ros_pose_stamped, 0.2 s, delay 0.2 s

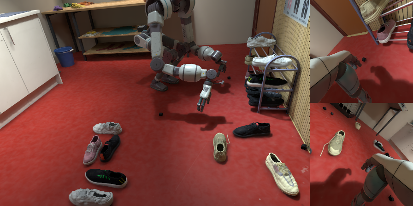R 730 -393 157, -10 0 -99, 5 -100 0, 108, tips 21 -7 153, 30 122 154, 6 122 155. L 564 241 159, -11 0 -99, -2 -100 0, 108, tips 21 6 154, 30 -122 155, 5 -122 155. Base. Camera 1461 -1710 1109, -60 62 -51, 76 64 -11
right_pose: {position: {x: 0.7298, y: -0.3930, z: 0.1572}, orientation: {x: -0.998, y: -0.024, z: 0.052, w: 0.001}}
right_gripper: {position: 0.1082}
right_thumb: {thumb_x: 0.0214, thumb_y: -0.0066, thumb_z: 0.1531}
right_index: {index_x: 0.0299, index_y: 0.1220, index_z: 0.1545}
right_middle: {middle_x: 0.0059, middle_y: 0.1220, middle_z: 0.1546}
left_pose: {position: {x: 0.5642, y: 0.2409, z: 0.1585}, orientation: {x: -0.999, y: 0.008, z: 0.054, w: 0.002}}
left_gripper: {position: 0.1076}
left_thumb: {thumb_x: 0.0211, thumb_y: 0.0060, thumb_z: 0.1536}
left_index: {index_x: 0.0303, index_y: -0.1218, index_z: 0.1547}
left_middle: {middle_x: 0.0055, middle_y: -0.1222, middle_z: 0.1548}
base: {forward: 0.0000, left: 0.0000, turn_left: 0.000}

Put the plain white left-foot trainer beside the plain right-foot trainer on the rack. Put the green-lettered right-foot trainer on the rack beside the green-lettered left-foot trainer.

right_pose: {position: {x: 0.7298, y: -0.3929, z: 0.1572}, orientation: {x: -0.998, y: -0.025, z: 0.052, w: 0.001}}
right_gripper: {position: 0.1080}
right_index: {index_x: 0.0298, index_y: 0.1218, index_z: 0.1545}
right_middle: {middle_x: 0.0060, middle_y: 0.1221, middle_z: 0.1546}
left_thumb: {thumb_x: 0.0211, thumb_y: 0.0051, thumb_z: 0.1536}
left_middle: {middle_x: 0.0055, middle_y: -0.1221, middle_z: 0.1548}
base: {forward: -0.0136, left: -0.0104, turn_left: 0.013}
